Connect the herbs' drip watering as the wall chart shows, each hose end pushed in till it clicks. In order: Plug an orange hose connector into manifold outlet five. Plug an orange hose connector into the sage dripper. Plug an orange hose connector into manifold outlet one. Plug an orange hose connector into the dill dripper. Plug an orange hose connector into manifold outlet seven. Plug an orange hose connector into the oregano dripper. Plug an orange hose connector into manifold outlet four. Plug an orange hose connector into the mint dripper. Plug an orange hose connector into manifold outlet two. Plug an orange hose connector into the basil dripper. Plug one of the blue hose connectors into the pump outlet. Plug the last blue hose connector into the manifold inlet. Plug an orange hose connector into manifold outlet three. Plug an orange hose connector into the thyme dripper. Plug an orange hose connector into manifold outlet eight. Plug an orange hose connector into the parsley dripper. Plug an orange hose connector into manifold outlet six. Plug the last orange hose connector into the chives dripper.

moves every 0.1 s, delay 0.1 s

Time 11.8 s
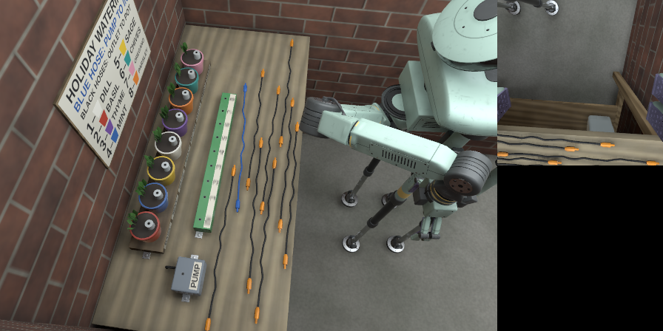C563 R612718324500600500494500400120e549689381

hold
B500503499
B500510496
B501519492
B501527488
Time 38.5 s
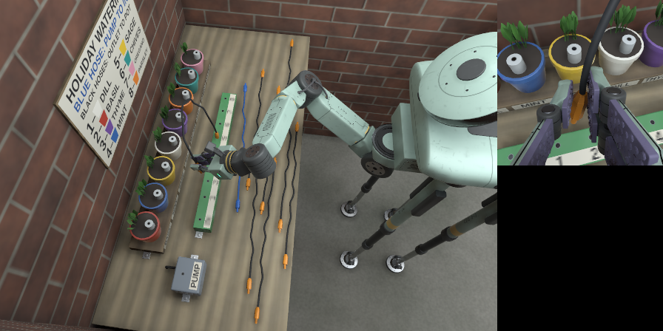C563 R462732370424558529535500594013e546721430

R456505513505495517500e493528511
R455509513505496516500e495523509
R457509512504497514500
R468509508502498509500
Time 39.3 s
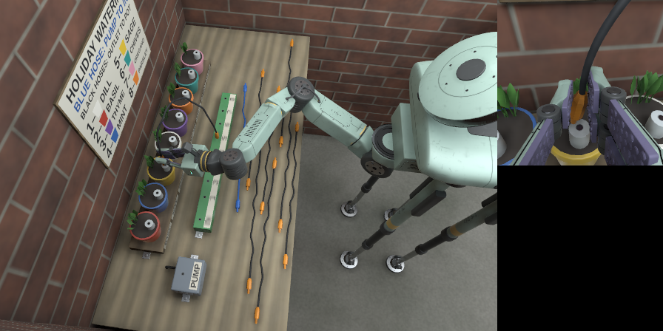C563 R435737378408530526528500596013e543733435

hold
hold
R500501500503499499500
R500501500506498498500
R500501499510497498500
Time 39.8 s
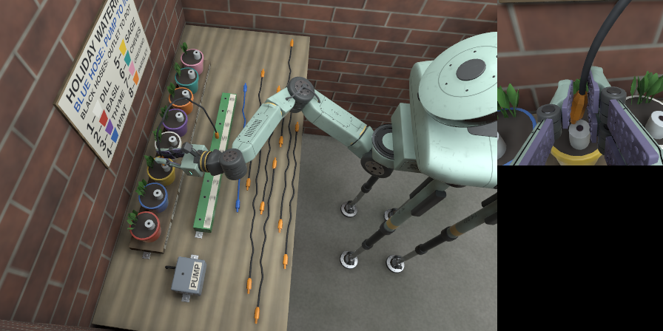C563 R435738378408530526527498596013e543733435

R500502499512496498500
R500502499510497498500
R500501500506498498500
R500502499503499499500
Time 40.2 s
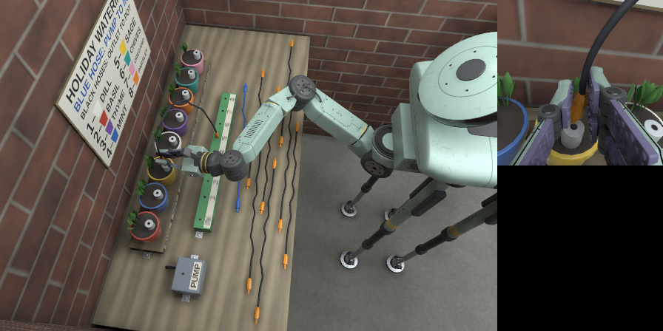C563 R435738378408529527523483596013e544731434

R500503500
R500504500
R500505500
R500507500
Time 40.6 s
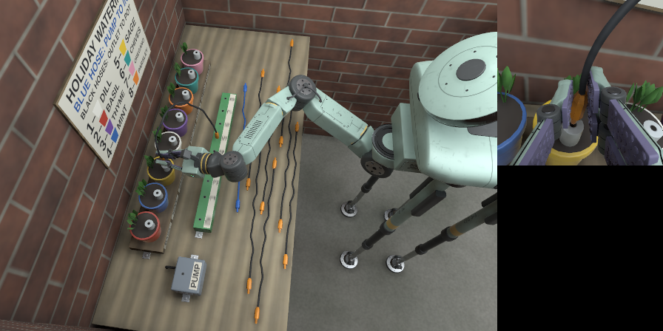C563 R435739378408529527522480596013e544731434

R500509500
R501511500
R500513500
R499513500
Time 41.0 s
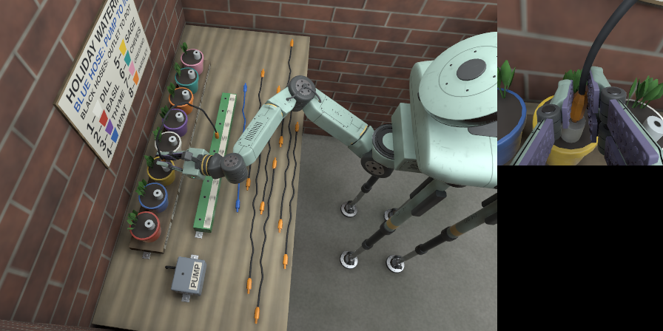C563 R435742378408528527522480596013e544732435

R499514501499500497500
R498513501499500495500
R498508501499500495500
R499504500500500497500
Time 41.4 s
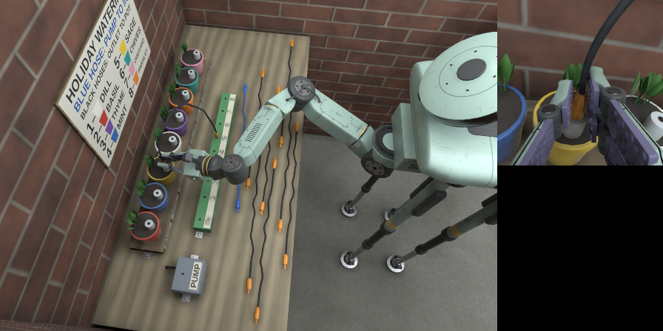C563 R435744378408530526521481596013e543733435

R500500500501500500500
R500499500501500501500
R500499500500500501500
hold
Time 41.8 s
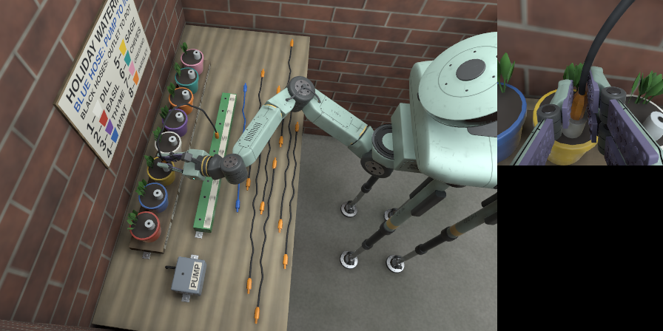C563 R435744377408530527521480596013e544733435

hold
R500499500500500500515
hold
hold
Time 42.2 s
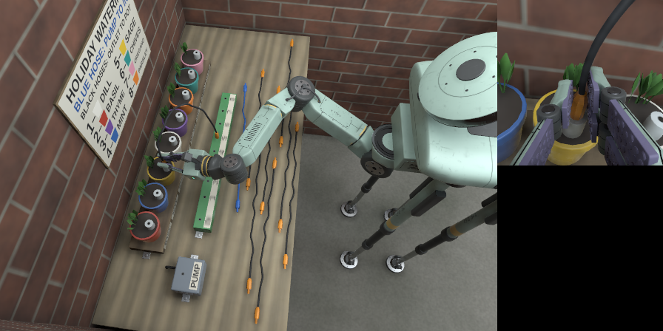C563 R435743378408530527521480596017e544733435

hold
hold
hold
R505500499
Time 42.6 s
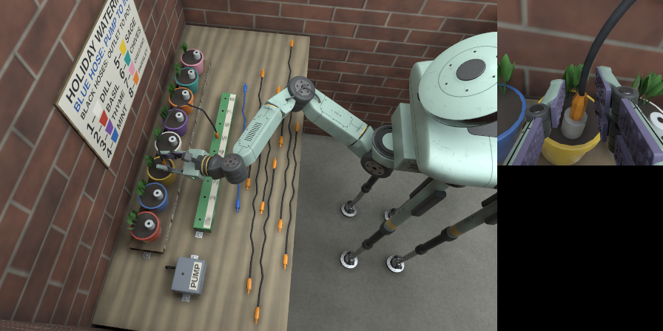C563 R435743378408530527521480596028e544733435

R514499496
R527498493500500499500
R540497489499501498500e509488506
R549496486499501497500e510485505
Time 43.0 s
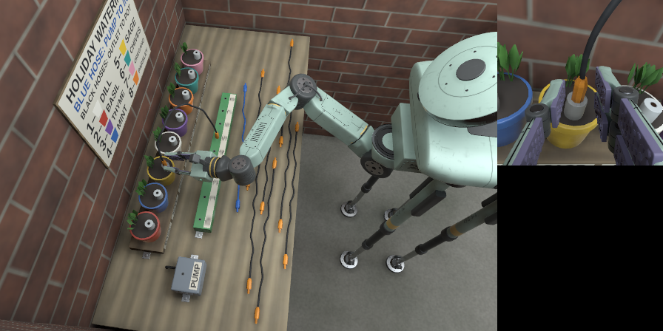C563 R444743375408530526521480596028e545732437

R552496485499501496500e509486503
R553496485498502494500
R552496485497503492500
R552495486496504489500
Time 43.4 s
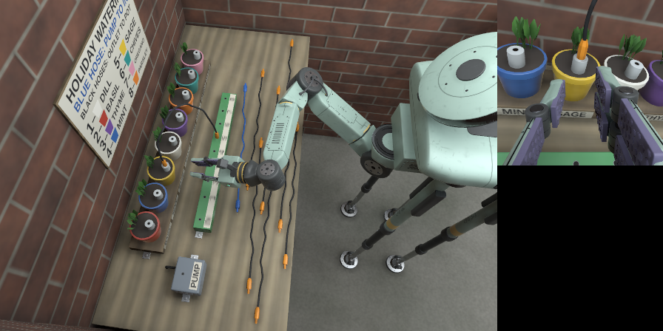C563 R466741369411537527521482596028e549726438

R547495487494505485500
R538496489493506483518
R530496491493507483500
R522497495493507483500
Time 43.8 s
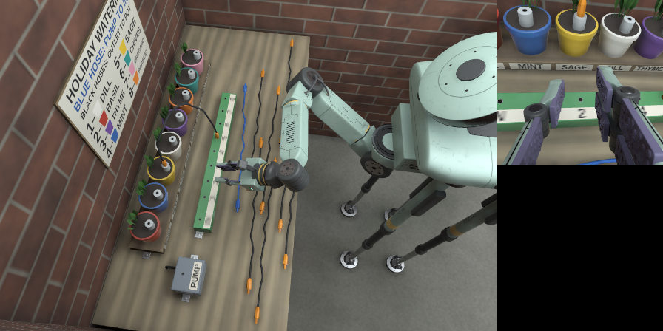C563 R484739364422556528525486596033e548722434

R517499498492508483500
R513502500492509484500e497496491
R511504501492509485500e502490494
R510504502491510486500e502493496
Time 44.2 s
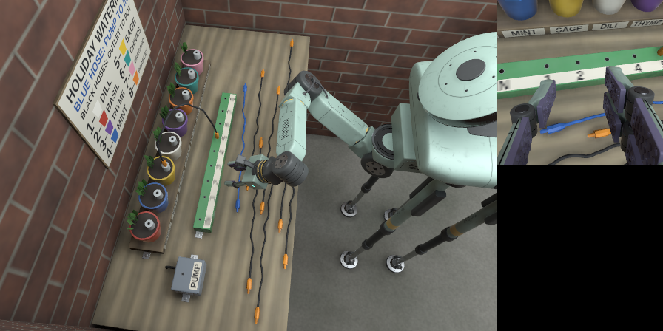C563 R492739363444577529534490593046e547719429

R509506504491511487500e498500497
R508508505491512487500e498503499
R506509506491512488500e500501501
R505510507491513488500e501502503
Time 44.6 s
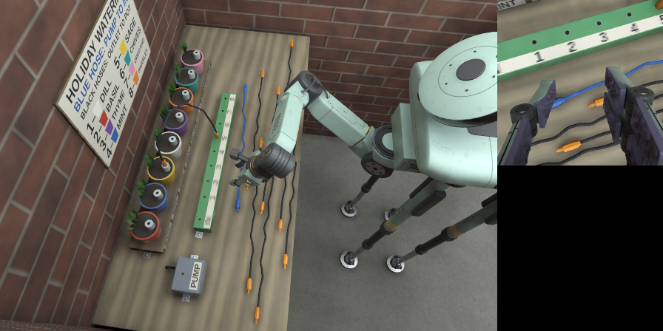C563 R495742365464590525548495587046e546720429

R504510507491513489500e500503504
R505510507491514490500e500506506
R505510507491514491500e502504508
R504510507492514492500e507497509
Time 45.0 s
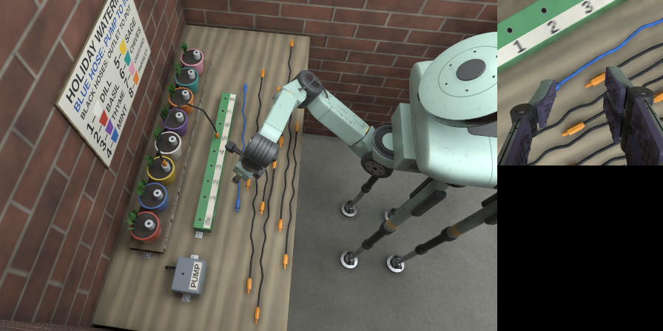C563 R497746368480596519563497578046e546721431

R504510507492515493500e508497510
R504510507491516494500
R503510507492516495500
R503509507492516495500
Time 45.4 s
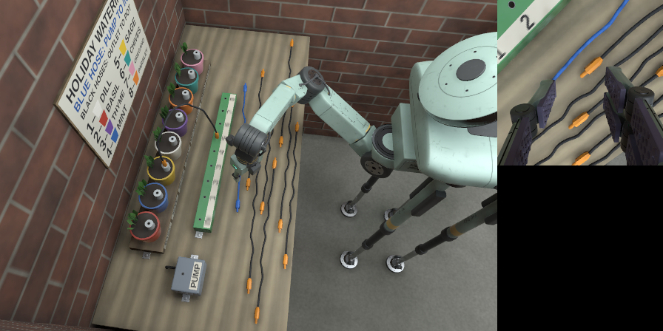C563 R499751371495600508581500559046e549722436

R504509507492517496500
R504509506493517496500
R503509506494517497500
R503510506494518498500
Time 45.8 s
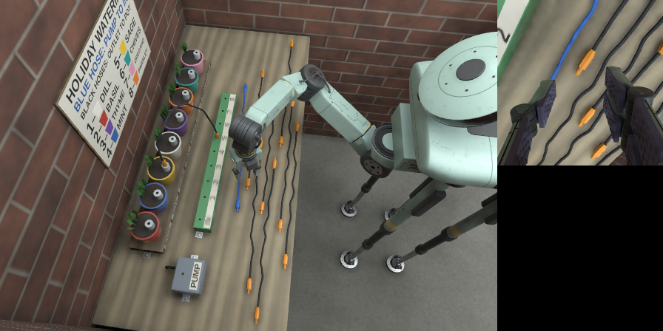C563 R500755374501600498593500537046e552725442

R503510506494518498500
R502510505494518499500
R502511504495518499500
R502512504495518499500e507509513
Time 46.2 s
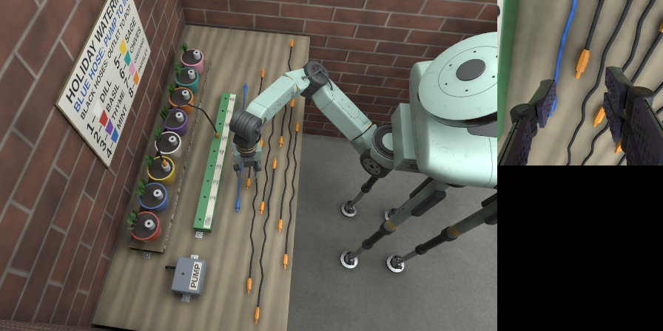C563 R501759376501599490599500511046e556728448

R501512503496517499500
R501510501497514500500
R501508500498510500500
R500505500499506500500
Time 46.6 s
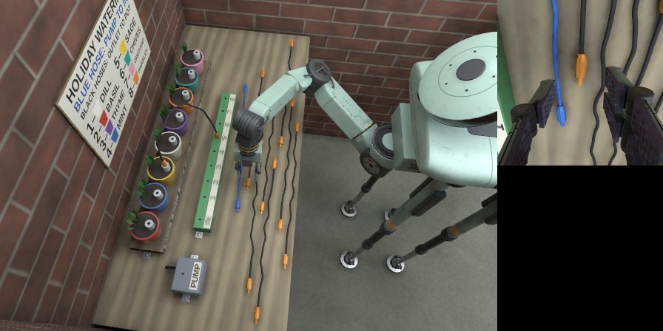C563 R502764377499599485600500491046e558730451

hold
hold
hold
R500504502500500500477
R501509503
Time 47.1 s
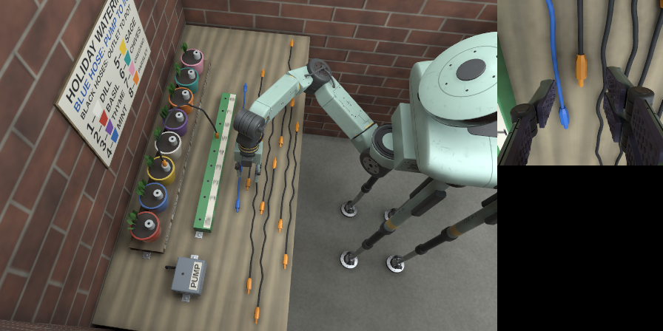C563 R502765377498599485599500487046e559731452

R501516504
R501519504
R500520504
R500518503
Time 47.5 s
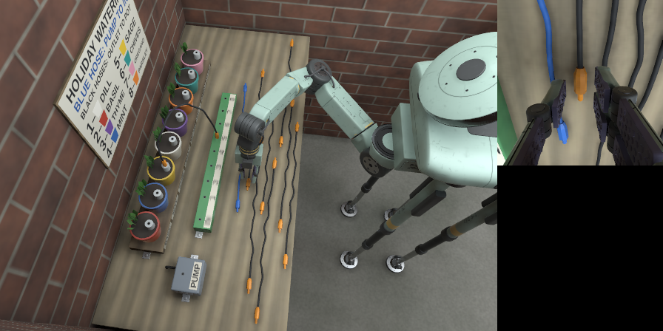C563 R502772379498599485599500487023e560734455

R501514501
R500510500
R500507500
R500505500
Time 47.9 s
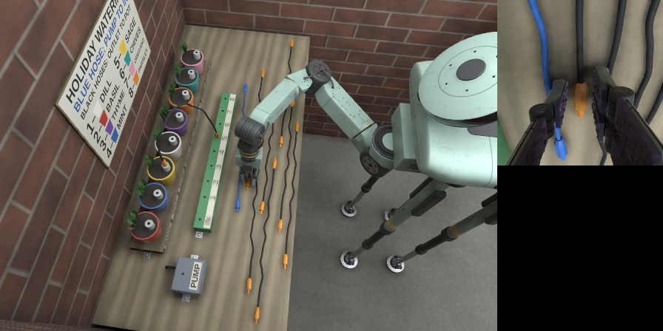C563 R502777379498599485599500487023e560736456

R500503500
R500501500
hold
R500500500500500500477
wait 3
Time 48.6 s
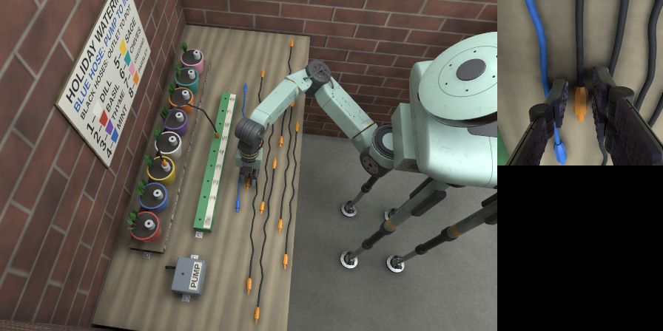C563 R502778379498599485599500487023e560737456

hold
hold
hold
hold
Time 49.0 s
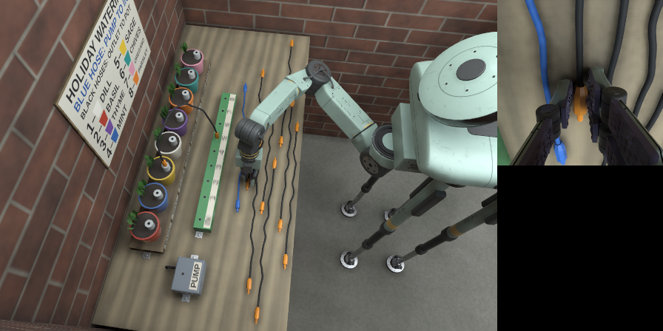C563 R502778379498599485599500487014e560737456

hold
hold
hold
hold
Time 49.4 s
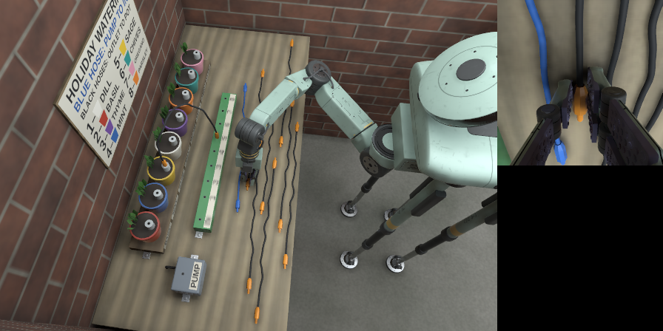C563 R502778379498599485599500487014e560737456

R500497500501497500500
R500493500503493500500
R500489501506490500500
R500486501508487500500e491489487
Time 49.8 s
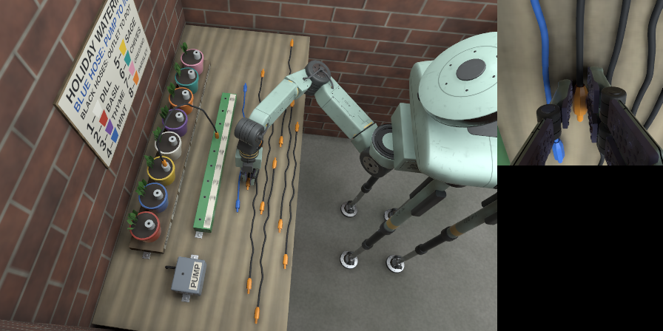C563 R502777379499599487600500492014e559736455

R500484500510485500500e490488485
R500484499511484501500
R499484498511485502500
R498485497511485502500
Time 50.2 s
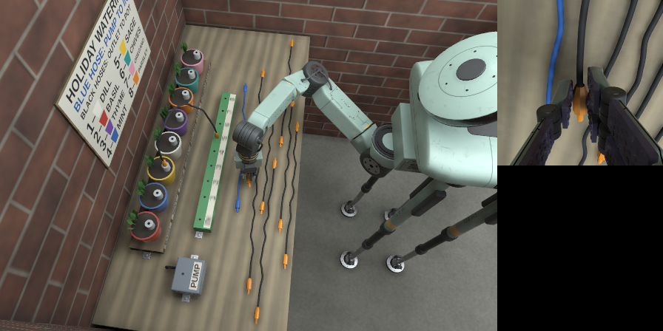C563 R502770379500600500599500513014e555730449

R497488496510485502500
R496489495511485503500
R495490493511486505500
R494491491511486506500
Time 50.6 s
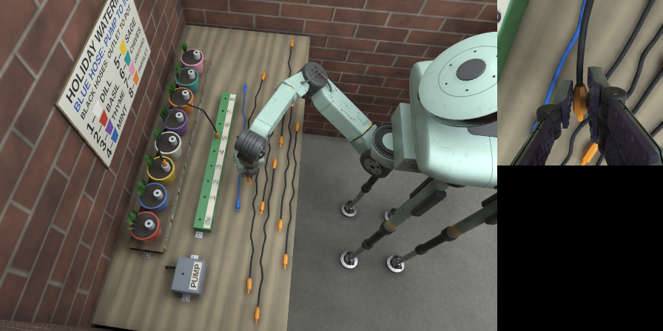C563 R501765377495599515594500535014e552724442

R493493490511486506500
R493493489511486506500
R492494487511487507500
R491496486511487508500
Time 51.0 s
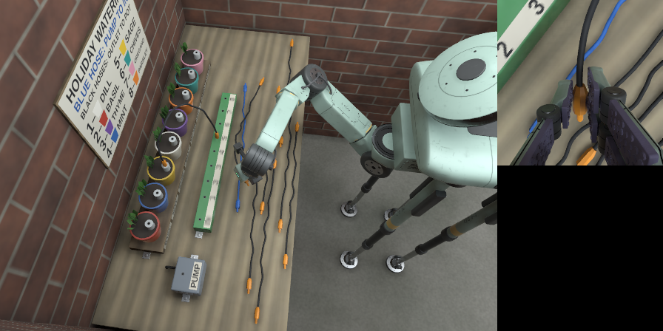C563 R498761373482594529584500554014e551718435

R491496486511487509500
R491495486510488510500
R491495485510488510500e497494487
R491496485510488510500e493502489
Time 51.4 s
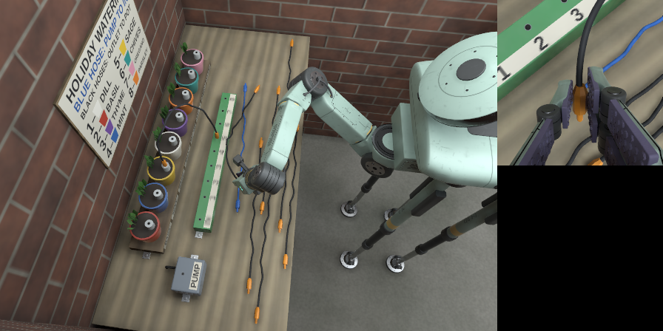C563 R494759367464585538573500568014e549714428

R491496485510488512500e491506490
R491496486509489512500e495502492
R490497488509489512500e498498492
R488497489509490513500e496502494
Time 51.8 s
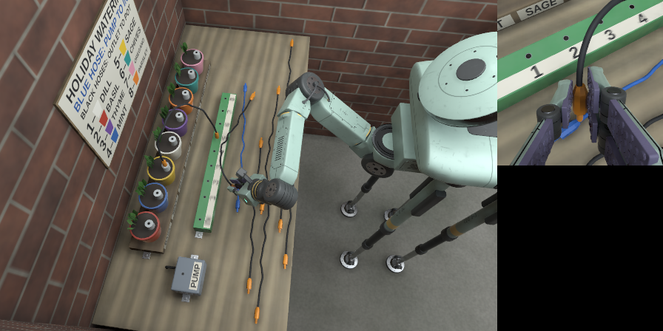C563 R490757361442570542559500581014e546714422

R486498491508490514500e493509498
R485500492508490514500e495508500
R483501494507490514500e495509502
R482501496507491515500e495511505
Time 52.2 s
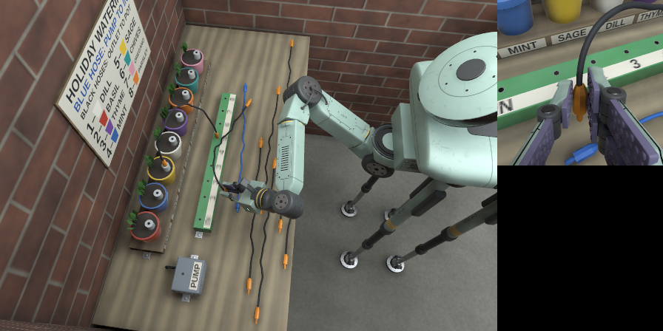C563 R484757357426554540548500588014e544717421

R480503499507491516500e497510506
R479505501506491516500e499507507
R478505503505492515500e498511510
R478505505505493514500e496517511
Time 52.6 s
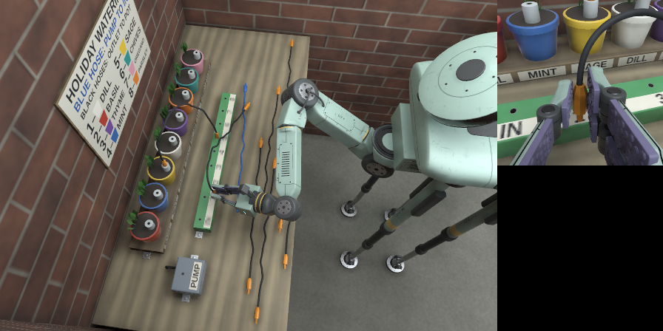C563 R476758356412532534536500593014e543721423

R483505504504494510500e498513509
R490503503502496507500e499508505
R496501501501498504500e500502502
hold
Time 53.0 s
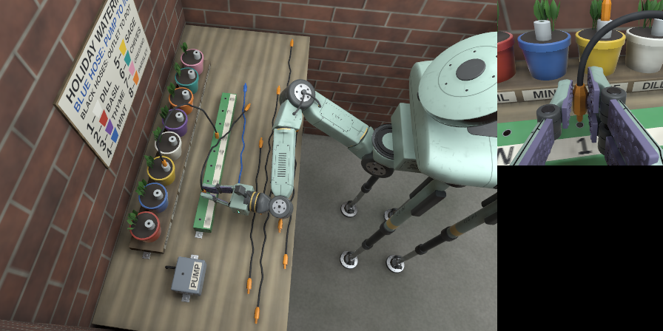C563 R469760358405515527528500596014e542726427

hold
hold
hold
R500503501
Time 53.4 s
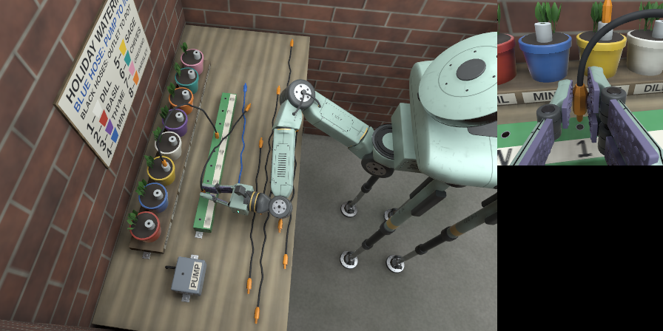C563 R468760358405514527527500596014e542726427

R499506501501500500500
R499507500
R500506500
R500507500
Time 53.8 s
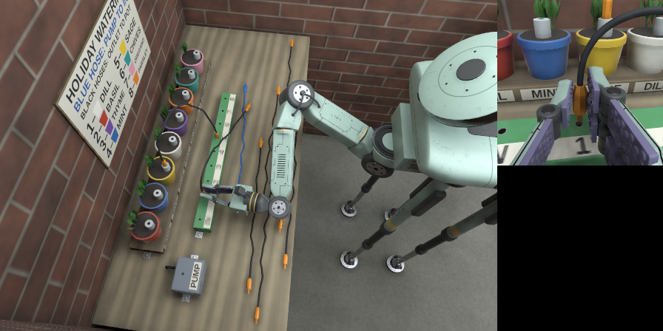C563 R468762358405514527527499596014e541727427

R500509500
R500511500
R500513500
R500512500500500498500
